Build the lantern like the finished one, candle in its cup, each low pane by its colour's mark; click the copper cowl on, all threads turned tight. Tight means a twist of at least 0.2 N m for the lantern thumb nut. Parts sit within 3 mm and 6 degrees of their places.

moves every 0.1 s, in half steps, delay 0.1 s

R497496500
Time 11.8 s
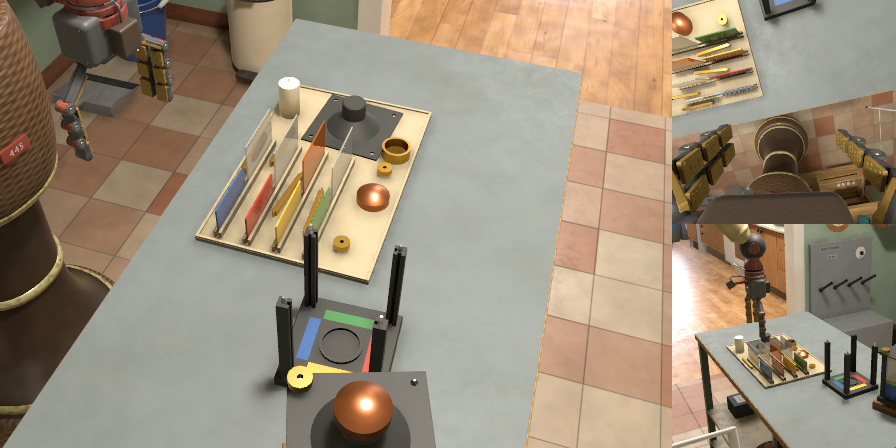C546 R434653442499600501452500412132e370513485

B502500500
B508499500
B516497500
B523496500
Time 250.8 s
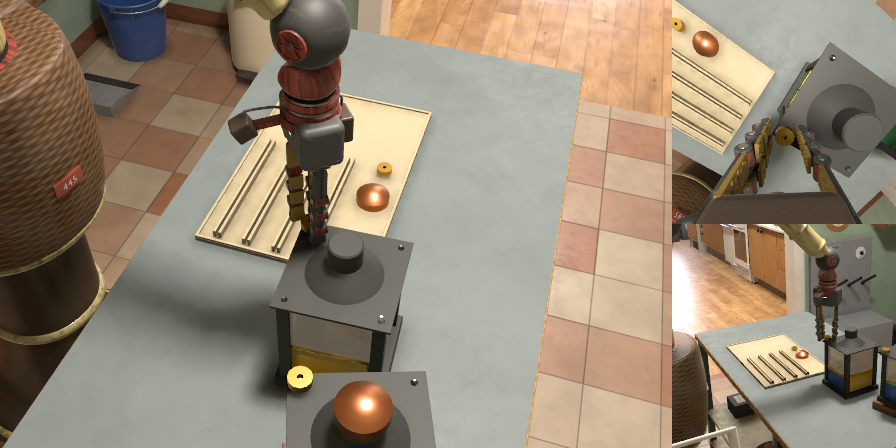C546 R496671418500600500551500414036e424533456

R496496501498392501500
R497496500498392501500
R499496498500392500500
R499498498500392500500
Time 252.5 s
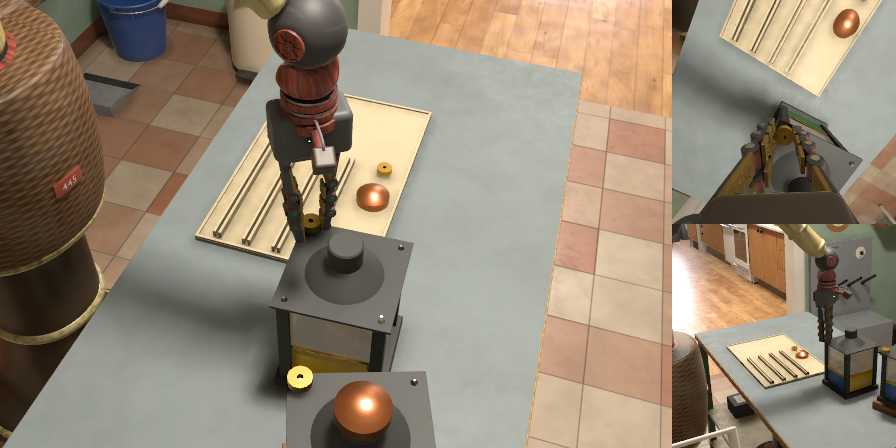C546 R495671418500600500597500525024e424533456

hold
hold
hold
R500496500502546499500
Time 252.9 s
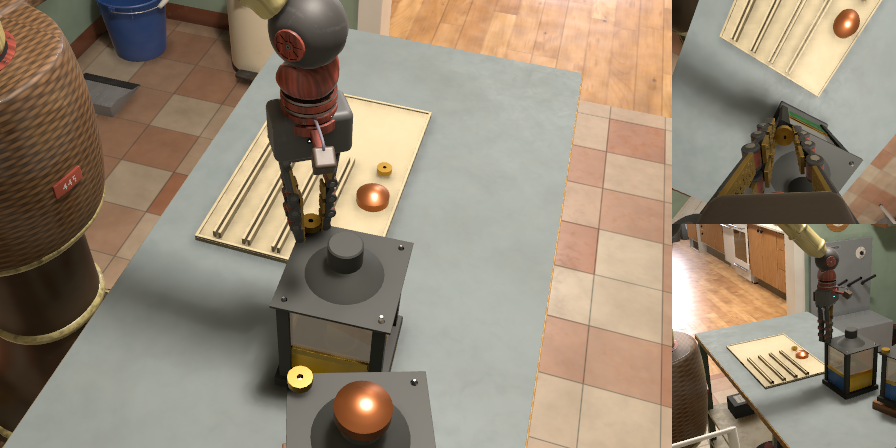C546 R495671418500600500597500525024e424533456

R500496500502590499500
R500496500502606499500
R497496500502608499500
R497496500502610499500
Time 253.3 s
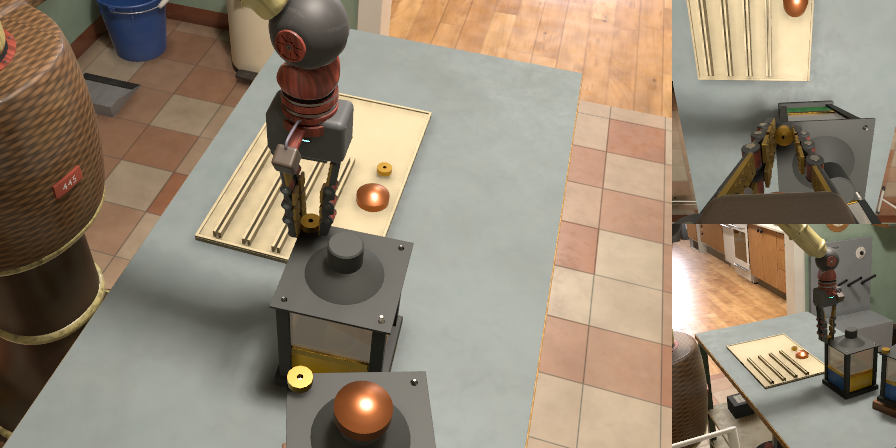C546 R495671418500600500589500455023e424533456

R497496500502610499500
R497496500500608500500
R497496500500608500500
R496496501502608499500
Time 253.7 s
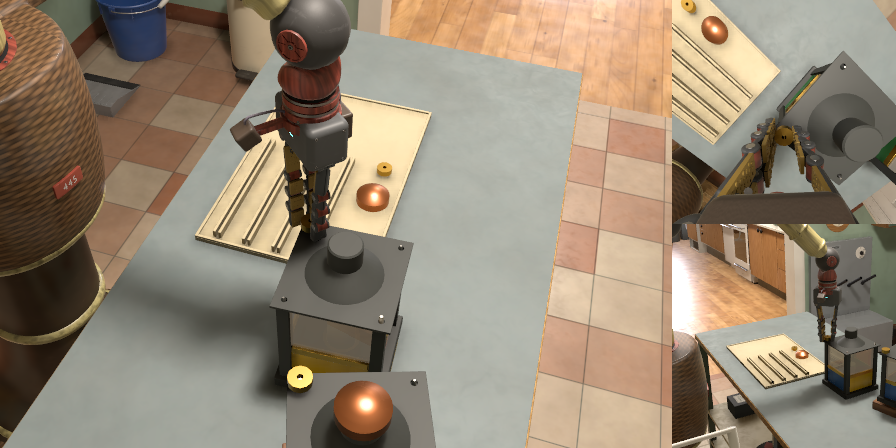C546 R496671418499600500528500404023e424533456

R496496501502608499500
R496496501502608499500
R497496503502606499500
R497496503502606499500
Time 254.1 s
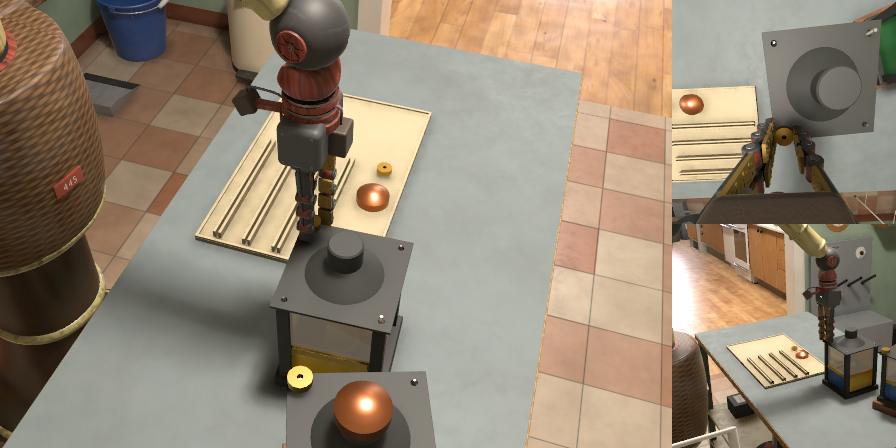C546 R496671418500600500451500413023e424533456

R497496503502608499500
R497496503502608499500
R497496503502608499500
R498496504502608499500
